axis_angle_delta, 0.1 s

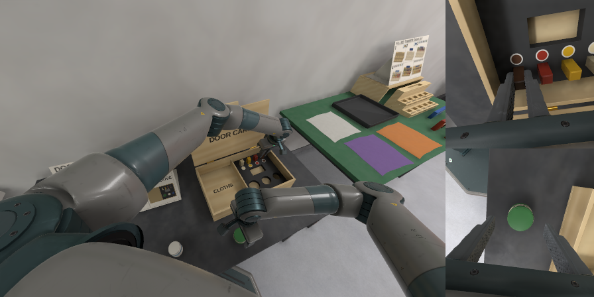R 311 26 87, 0 0 -100, 71 71 0, 84. L 748 38 56, 18 19 -97, -71 71 0, 17. Base. Head 22 48. Camera 130 29 751, 62 25 -75, 38 -93 0

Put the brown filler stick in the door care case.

left position: 0.0 0.0 -0.6; rotation: 0.73 0.58 -0.35 0.1; gripper: 1.2
base: 0.0 0.0 0.0
head: -0.1 0.0
